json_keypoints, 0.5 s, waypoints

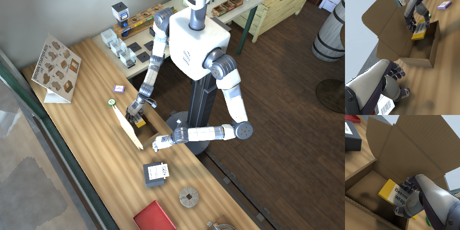R 440 -57 919, 2 0 -100, 100 3 2, 54, tips 15 12 124, 21 81 126, 4 81 125, -12 79 121, -27 78 109. L 429 200 928, 0 0 -100, -70 71 0, 36, tips 15 -21 124, 21 -72 125, 4 -73 126, -13 -73 121, -28 -75 109. Base. Camera 759 661 2244, -33 -39 -86, -77 63 2
{"right": {"points": [438.6, -56.6, 1039.4, 403.6, -57.6, 918.9, 477.3, -55.6, 920.0], "thumb": [15.4, 12.3, 124.3], "index": [21.3, 81.3, 125.7], "middle": [3.8, 80.8, 125.5], "ring": [-12.3, 79.2, 121.4], "little": [-27.3, 77.9, 109.2]}, "left": {"points": [428.5, 199.9, 1047.6, 409.4, 220.0, 927.6, 448.9, 180.1, 927.7], "thumb": [15.1, -21.4, 124.3], "index": [20.9, -72.1, 125.0], "middle": [3.9, -72.9, 125.5], "ring": [-12.6, -72.9, 121.3], "little": [-27.6, -75.0, 109.3]}, "base": [0.0, 0.0, 0.000]}

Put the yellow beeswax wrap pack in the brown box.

{"right": {"points": [444.3, -11.1, 956.6, 416.7, -12.7, 836.2, 475.3, -9.5, 837.0], "thumb": [15.1, 23.6, 123.1], "index": [21.2, 74.6, 125.4], "middle": [4.1, 77.6, 124.3], "ring": [-12.7, 77.4, 121.7], "little": [-27.4, 78.0, 109.2]}, "left": {"points": [428.8, 200.5, 1048.1, 409.5, 220.7, 928.0, 449.4, 180.3, 928.2], "thumb": [15.6, -21.8, 123.9], "index": [21.1, -72.7, 125.1], "middle": [3.9, -73.0, 124.8], "ring": [-12.6, -73.0, 121.2], "little": [-27.7, -74.5, 109.1]}, "base": [0.1, -0.1, 0.000]}
